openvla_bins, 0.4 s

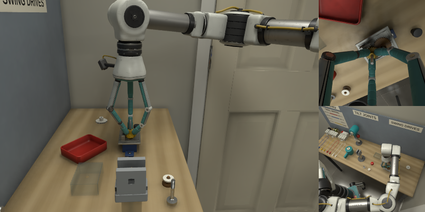R -80 64 656, -4 93 36, 82 -18 55, 10, tips 0 -10 200, 10 6 200, -10 6 200. Base. Camera 361, 3 -93 -36

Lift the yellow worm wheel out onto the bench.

128 128 128 128 128 128 0 128 130 127 126 126 127 131 126 127 128 128 128
